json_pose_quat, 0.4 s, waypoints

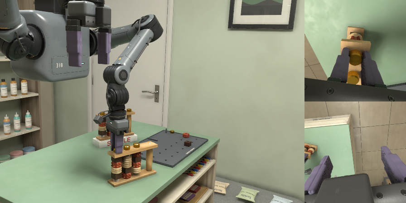R 511 -428 515, 0 0 -100, 0 -100 0, 94. L 349 -52 147, 0 0 -100, -87 50 0, 25. Base. Camera 926 -977 563, -41 89 -20, 90 43 4
{"right": {"position": [0.511, -0.428, 0.515], "rotation": [0.000, 1.000, 0.000, 0.000], "gripper": 0.094}, "left": {"position": [0.349, -0.052, 0.147], "rotation": [0.000, 0.502, -0.865, -0.001], "gripper": 0.025}, "base": [0.000, 0.000, 0.000]}

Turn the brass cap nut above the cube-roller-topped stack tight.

{"left": {"position": [0.349, -0.051, 0.147], "rotation": [0.000, 0.088, -0.996, -0.001], "gripper": 0.000}, "base": [0.001, 0.000, 0.000]}
